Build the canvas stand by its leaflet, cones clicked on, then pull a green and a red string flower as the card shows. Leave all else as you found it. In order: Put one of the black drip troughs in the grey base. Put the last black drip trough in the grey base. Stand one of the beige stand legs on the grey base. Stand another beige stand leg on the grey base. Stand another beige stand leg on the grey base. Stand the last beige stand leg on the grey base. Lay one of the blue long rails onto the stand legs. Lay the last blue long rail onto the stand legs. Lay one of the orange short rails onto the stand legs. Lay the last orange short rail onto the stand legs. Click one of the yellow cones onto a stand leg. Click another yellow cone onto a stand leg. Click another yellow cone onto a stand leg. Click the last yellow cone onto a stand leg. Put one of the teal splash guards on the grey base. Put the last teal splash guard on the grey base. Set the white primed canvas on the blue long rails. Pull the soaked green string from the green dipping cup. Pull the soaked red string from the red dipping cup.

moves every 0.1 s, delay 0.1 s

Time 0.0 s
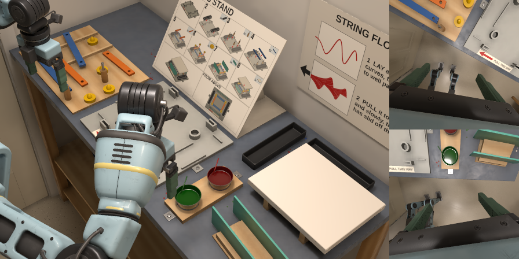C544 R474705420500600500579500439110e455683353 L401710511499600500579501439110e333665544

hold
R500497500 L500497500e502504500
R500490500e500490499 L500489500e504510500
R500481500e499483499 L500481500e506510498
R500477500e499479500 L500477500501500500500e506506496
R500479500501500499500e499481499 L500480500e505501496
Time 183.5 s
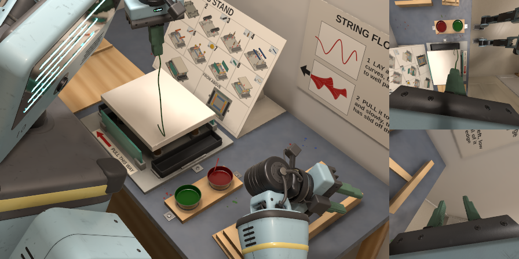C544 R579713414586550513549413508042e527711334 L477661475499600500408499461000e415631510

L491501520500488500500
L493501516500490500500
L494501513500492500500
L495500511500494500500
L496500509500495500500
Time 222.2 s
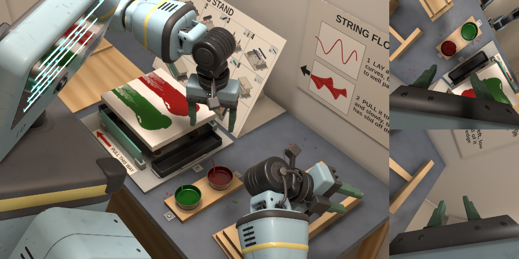C544 R579713414586550513549413508042e527711334 L507707464499600500403499525080e439648500

done
